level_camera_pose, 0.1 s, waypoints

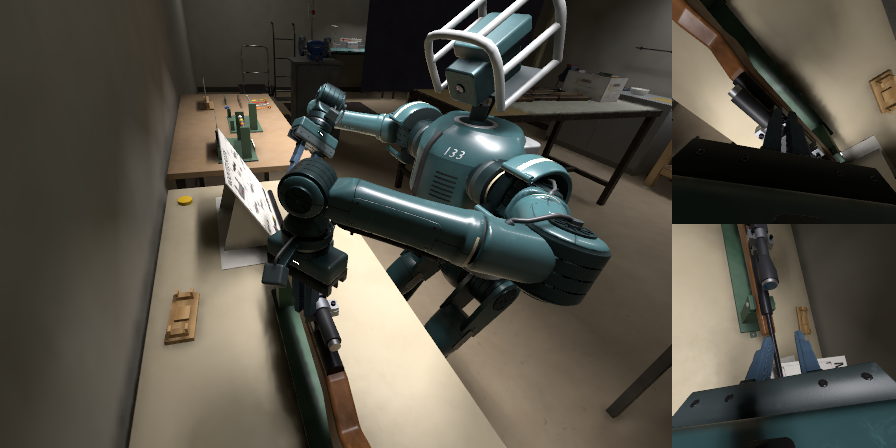R -66 332 708, -31 69 -66, -77 -59 -25, 30. L -22 395 359, 0 100 0, -82 0 58, 8. Base. Camera 629, 4 55 83, 100 -7 0
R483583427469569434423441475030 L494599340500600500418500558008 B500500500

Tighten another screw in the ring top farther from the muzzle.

R483583427469569434423441474030 L494599340499600500452500588000 B499499500
